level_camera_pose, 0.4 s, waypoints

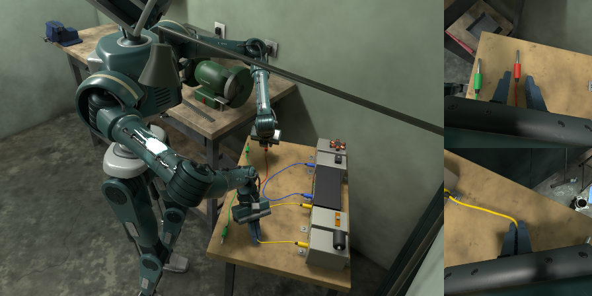R 131 881 647, 21 85 -47, -91 0 -41, 2. L 204 845 1094, 17 83 54, 96 0 -29, 26. Base. Camera 897, 2 62 78, 100 -3 0
R533720412521585453409500459002 L551711524517583554596500471026 B500500500

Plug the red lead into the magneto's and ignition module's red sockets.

R533714413521585452408500460000 L551711524517583554596499471026
